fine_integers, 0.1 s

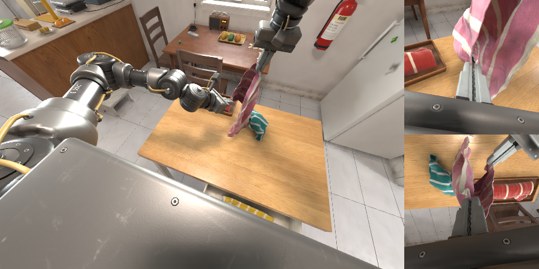R 605 5 1252, 8 11 -99, -23 97 9, 2. L 575 79 1090, 69 -52 -51, -61 -80 0, 2. Base. Camera 115 26 1520, 50 20 -84, 37 -93 0
60526,465,125234,-3465,30298,1525,226,57530,7868,108975,23542,-7988,13463,181,0,0,0

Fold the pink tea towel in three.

59666,559,125515,-4663,30160,1448,105,56762,9178,109701,23642,-8445,12820,0,14,0,-1
